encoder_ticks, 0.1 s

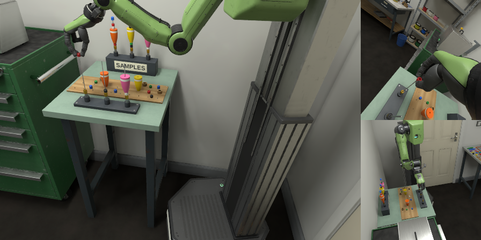R joints 23 6 101 -85 12, 595 -206 211, 5 3 -100, 98 -21 4, 8, tips 15 34 124, 23 57 125, 6 57 125, -10 41 61. Torso joints 852. Base. Camera 360 676 548, -14 -80 -59, -99 13 7
2307,2119,3198,1084,2187,8,15,34,124,23,57,125,6,57,125,-10,41,61,852,0,0,2048

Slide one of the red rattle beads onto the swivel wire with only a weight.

2303,2113,3190,1098,2183,0,15,37,123,23,55,125,6,56,124,-10,41,62,852,0,0,2048
